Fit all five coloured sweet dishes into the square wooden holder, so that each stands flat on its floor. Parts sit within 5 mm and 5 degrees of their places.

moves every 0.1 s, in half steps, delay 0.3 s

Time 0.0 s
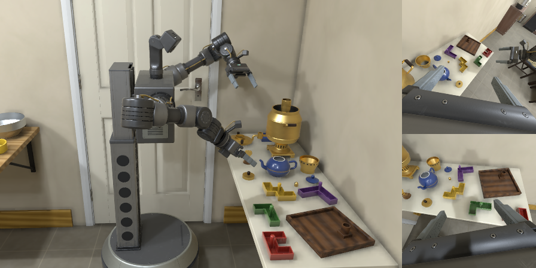C522 R547658562572566520538486409110e449595511 L554609659540561431418491444110e522584765

hold
R500496500 L500494500
R500484500e500484500 L500482500e500484500
R500468500e500466500 L500466500e500468500
R498452501e498454501 L498452501e500454500
R498446501e498452501 L498448501e497450499
R500448500e498452501 L498450501e497452499
R500454500e500456500 L500456500e500456500
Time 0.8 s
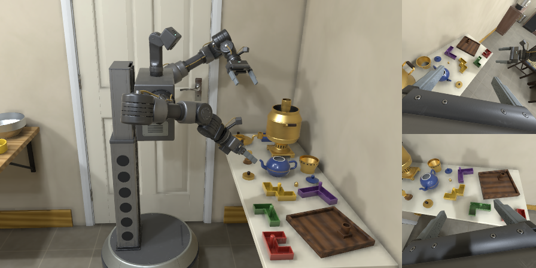C522 R547655562572566520538486408110e449591511 L554605659540561431418491444110e522580765

R500458500e502458499 L500458500e500458500
R501456502e500456500 L500456500e500456500
R500458500e500458500 L500458500e500458500
R500460500e500460500 L500460500e500460500
R500468500e504466498 L500470500e503466501
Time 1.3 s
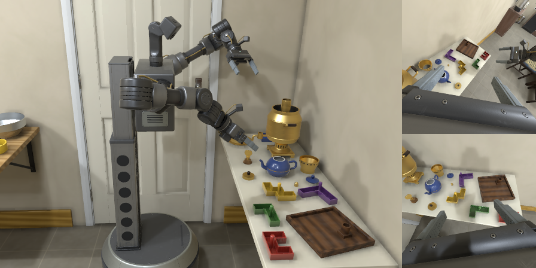C522 R547641562572567520538486409110e448579512 L554591659540561431418491444110e522568765

Re504478498 L500484500e504478503
hold
hold
hold
hold
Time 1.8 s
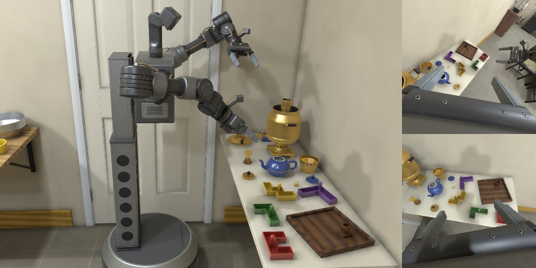C522 R547633562572566520538486408110e449570511 L553584659540561431418491444110e522559765

R498498501
B500500499
B500500494
B500500487
B500500479
B500500471
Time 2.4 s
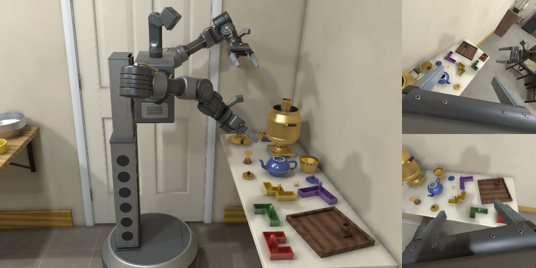C522 R547633562572566520538486408110e449570511 L554584659540561431417491444110e522559765

R498500496 L499498498 B500500463
L499498498 B500500456
B500500450
B500500444
L499500498 B500500439
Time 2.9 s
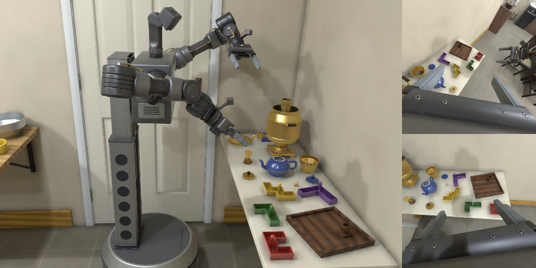C522 R535633550574567512528486405110e435570511 L553584647532561427412491453110e531559757

R497498499 B500500434
B500500429
B500500424
B500500421
B500500418
